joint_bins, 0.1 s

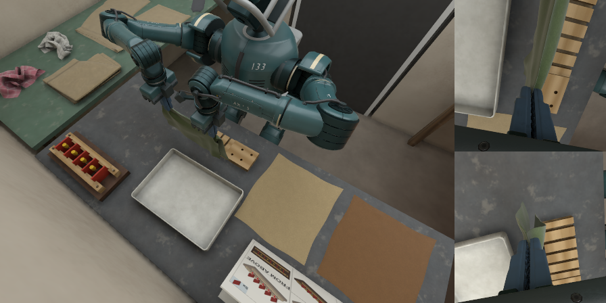R joints 114 45 -86 117 -64 100 -15, 354 -155 989, -1 0 -100, -100 0 1, 3. L joints 120 24 -93 108 119 -90 -7, 357 42 990, 0 0 -100, -100 1 0, 2. Torso joints 266. Base. Camera 647 330 1576, -38 -31 -87, -57 82 -4

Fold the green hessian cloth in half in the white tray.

128 128 128 128 128 128 129 13 128 129 128 129 128 128 128 0 128 128 139 128
